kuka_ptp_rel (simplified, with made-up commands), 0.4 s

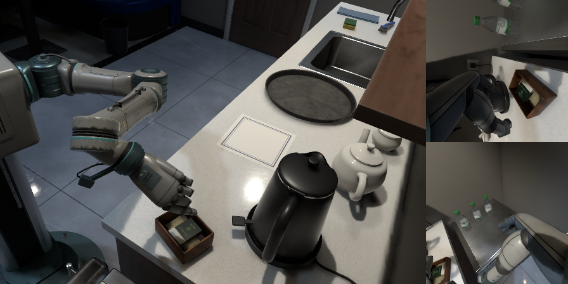R joints 141 47 84 108 64 104 -89, 499 -72 297, 33 58 -75, 70 -68 -22, 93, tips 15 -10 122, 21 103 119, 4 105 123, -13 105 119, -28 101 98. L joints 93 42 105 100 -8 133 156, 605 227 121, 4 66 -75, -100 7 1, 41, tips 15 -6 122, 15 -89 122, 6 -36 87, -9 -32 78, -18 -32 70. Torso joints 717. Camera 925 -83 673, -48 58 -65, 71 70 11

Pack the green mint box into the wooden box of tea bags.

R: PTP_REL {A1 -0.07, A2 0.00, A3 -0.03, A4 -0.08, A5 0.00, A6 -0.07, A7 -0.04}
L: PTP_REL {A1 5.87, A2 3.14, A3 -1.80, A4 6.65, A5 0.63, A6 7.55, A7 -2.85}
L: GRIP(42.1)
